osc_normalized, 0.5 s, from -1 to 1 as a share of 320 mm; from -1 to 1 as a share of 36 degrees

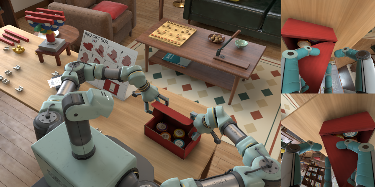R 566 -114 866, 32 41 -85, -68 73 9, 42, tips 0 -26 132, 29 15 135, -25 14 133. L 568 98 865, 32 -42 -85, 70 71 -9, 42, tips 0 26 133, 29 -16 135, -25 -14 134. Base. Camera -229 -419 1806, 58 47 -67, 63 -78 0

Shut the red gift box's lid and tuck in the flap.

[-0.005, 0.003, -0.017, -0.019, -0.043, 0.035, 0.42, 0.000, 0.000, 0.000, -0.019, -0.006, -0.007, 0.002, -0.002, -0.003, -0.005, -0.002, -0.017, 0.027, -0.045, -0.030, 0.40, 0.000, 0.000, 0.000, -0.017, 0.006, -0.004, 0.002, -0.002, -0.001, 0.000, 0.000, 0.000]
